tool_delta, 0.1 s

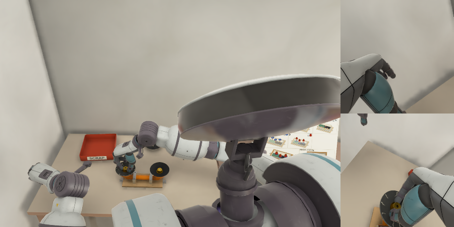R -178 884 819, 2 100 1, -96 1 28, 7, tips 24 39 153, 24 77 154, 9 55 86. L -461 788 646, -35 86 36, 87 44 -22, 72, tips 21 5 153, 22 -121 154, 8 -54 93. Base. Camera 980, 2 57 82, 100 -4 0

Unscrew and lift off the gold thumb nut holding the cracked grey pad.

R499501500499502456493t497508498i501492498m500500497 L500500500500500500500t500500500i500500500m500500500 B500500500
